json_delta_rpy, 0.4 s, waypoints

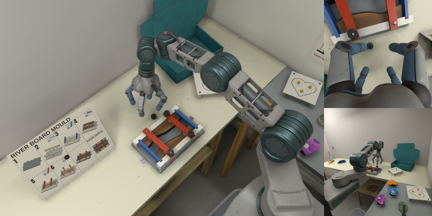R 667 59 78, -11 18 -98, 82 57 1, 86, tips 0 -53 157, 52 0 157, 0 53 157, -53 0 158. Base. Camera 111 435 1049, 43 -35 -83, -65 -76 -1

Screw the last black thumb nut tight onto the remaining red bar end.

{"arm": {"position": {"x": -7.5, "y": -31.9, "z": -34.4}, "rotation": {"roll": -10.3, "pitch": -6.3, "yaw": 15.7}, "thumb": {"thumb_x": 0.0, "thumb_y": 0.5, "thumb_z": -0.3}, "index": {"index_x": -0.1, "index_y": 0.0, "index_z": 0.2}, "middle": {"middle_x": 0.0, "middle_y": -0.2, "middle_z": 0.0}, "ring": {"ring_x": -0.3, "ring_y": 0.0, "ring_z": -0.1}}, "base": {"forward": -0.1, "left": 0.0, "turn_left": 0.0}}
